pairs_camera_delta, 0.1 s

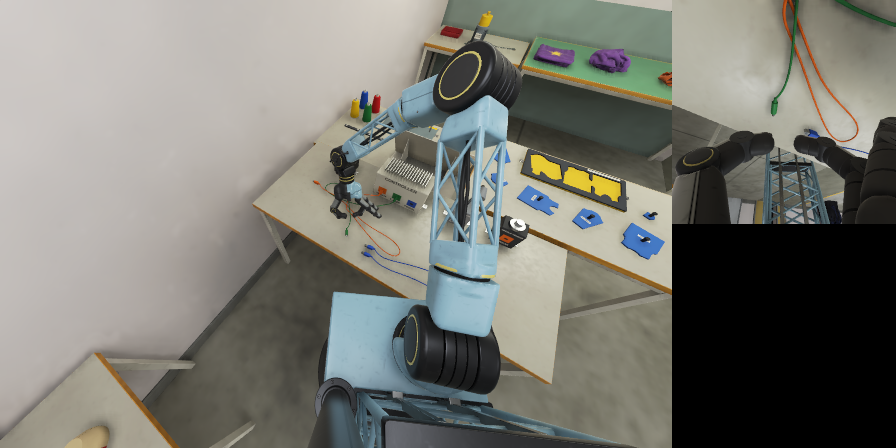R 62 -32 996, 10 79 60, 99 -10 -4, 23, tips 0 -24 158, 30 122 159, 0 22 160, -30 124 158. Base. Camera 931, 0 -53 -85

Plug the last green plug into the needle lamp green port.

position x=-11 y=+7 z=+5 rotation rx=+0.0 ry=+0.1 rz=+0.4 grip=-1 thumb thumb_x=+0 thumb_y=-1 thumb_z=+0 index index_x=+0 index_y=+4 index_z=-4 middle middle_x=+0 middle_y=+0 middle_z=+0 ring ring_x=+0 ring_y=+2 ring_z=-2 | base forward=+0 left=+0 turn_left=+0.0
